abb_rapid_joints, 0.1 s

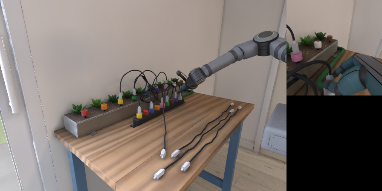R joints 43 70 63 100 -130 76 169, 615 -65 73, 66 3 -75, 8 -100 4, 1, tips 17 32 103, 13 53 105, 6 38 53. Torso joints 546. Base. Camera 128 772 354, 65 -70 -30, -73 -68 -1
MoveAbsJ [43.2,70.0,63.0,100.2,-129.8,75.9,169.3], vmax, fine, tool0;
g_MoveTo 0.9;
Set_thumb [17.0,31.7,103.4];
Set_index [13.4,52.6,105.4];
Set_middle [5.6,37.9,52.6];
Set_torso [545.8];
Set_base [0.0,0.0,0.0];

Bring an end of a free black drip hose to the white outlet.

MoveAbsJ [43.5,70.0,63.0,100.4,-129.6,75.5,169.2], vmax, fine, tool0;
g_MoveTo 2.0;
Set_thumb [16.9,31.3,103.3];
Set_index [13.3,54.1,105.4];
